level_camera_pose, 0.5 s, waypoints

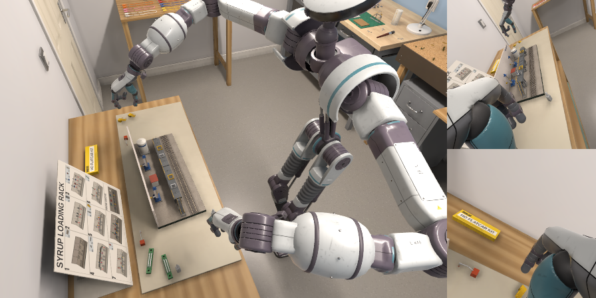R -479 928 1152, 1 100 -4, -97 0 -24, 34, tips 21 20 153, 21 96 155, 8 54 93. L 10 877 434, 0 100 0, 68 0 -73, 51, tips 22 -22 153, 30 -93 155, 6 -94 155. Base. Camera 1958, -1 74 68, 100 1 0
R380732538501600496403500476034t500500500i500500500m500500500 L502719358500600500568500427051t500500500i500500500m500500500 B500500500

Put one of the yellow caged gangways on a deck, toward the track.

R369746552497600501402497518034m500499500 L503719358500600500569500427051t500501500 B499500500
